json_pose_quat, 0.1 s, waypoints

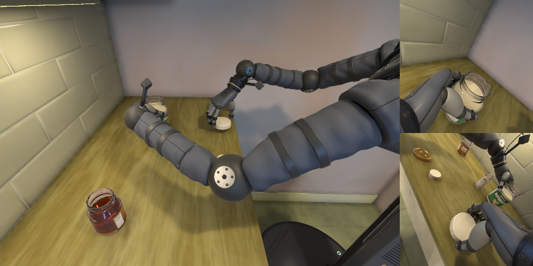R 528 117 36, 0 0 -100, 25 97 0, 71, tips 15 6 125, 21 92 126, 4 91 125, -12 86 122, -27 88 109. L 710 319 91, 22 -84 -50, -96 -26 1, 82, tips 12 1 125, 20 -95 126, 3 -96 125, -14 -94 121, -28 -95 107. Camera 113 664 450, 58 -58 -57, -70 -71 1
{"right": {"position": [0.528, 0.117, 0.036], "rotation": [0.000, -0.124, -0.992, 0.002], "gripper": 0.071, "thumb": [0.015, 0.006, 0.125], "index": [0.021, 0.092, 0.126], "middle": [0.004, 0.091, 0.125], "ring": [-0.012, 0.086, 0.122], "little": [-0.027, 0.088, 0.109]}, "left": {"position": [0.710, 0.319, 0.091], "rotation": [0.306, 0.690, -0.524, 0.395], "gripper": 0.082, "thumb": [0.012, 0.001, 0.125], "index": [0.020, -0.095, 0.126], "middle": [0.003, -0.096, 0.125], "ring": [-0.014, -0.094, 0.121], "little": [-0.028, -0.095, 0.107]}}

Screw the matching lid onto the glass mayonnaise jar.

{"right": {"position": [0.535, 0.111, 0.102], "rotation": [0.000, -0.081, -0.997, 0.002], "gripper": 0.054, "thumb": [0.016, 0.029, 0.123], "index": [0.021, 0.079, 0.125], "middle": [0.005, 0.083, 0.124]}, "left": {"position": [0.696, 0.281, 0.129], "rotation": [0.304, 0.688, -0.521, 0.402], "gripper": 0.067, "thumb": [0.018, -0.042, 0.121], "index": [0.020, -0.075, 0.127], "middle": [0.004, -0.082, 0.124], "ring": [-0.012, -0.087, 0.122]}}
